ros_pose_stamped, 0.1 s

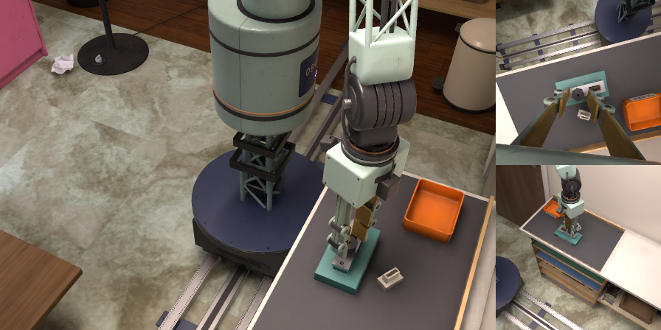R 423 -513 98, 0 0 -100, 38 93 0, 48. Base. Camera 546 -1182 976, -31 62 -72, 90 44 -1
pose: {position: {x: 0.4229, y: -0.5132, z: 0.0981}, orientation: {x: -0.193, y: -0.981, z: 0.001, w: 0.001}}
gripper: {position: 0.0478}
base: {forward: 0.0000, left: 0.0000, turn_left: 0.000}

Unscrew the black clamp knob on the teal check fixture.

pose: {position: {x: 0.4229, y: -0.5131, z: 0.0935}, orientation: {x: -0.193, y: -0.981, z: 0.001, w: 0.000}}
base: {forward: 0.0001, left: -0.0002, turn_left: 0.000}
